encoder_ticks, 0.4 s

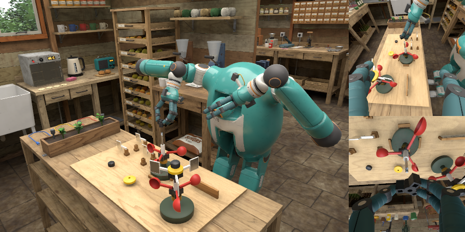R joints 99 60 -64 124 76 -91 -4, 458 -115 281, 49 1 -87, 1 100 2, 38, tips 0 -27 145, 12 27 146, -12 27 146. L joints 59 60 -4 105 -66 93 -125, 428 170 383, 7 -78 -62, -99 0 -11, 126, tips 0 75 145, 12 -74 147, -12 -74 147. Torso joints 477. Base. Camera 1181 685 715, -66 -66 -36, -70 72 -3
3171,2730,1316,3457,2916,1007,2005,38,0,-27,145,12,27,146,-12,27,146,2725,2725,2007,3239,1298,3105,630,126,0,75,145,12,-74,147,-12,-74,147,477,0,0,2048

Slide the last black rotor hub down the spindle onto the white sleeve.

3141,2732,1303,3472,2875,1027,2015,23,0,-13,141,12,14,143,-12,16,143,2725,2725,2006,3239,1298,3105,630,126,0,75,145,12,-74,147,-12,-74,147,477,0,0,2048
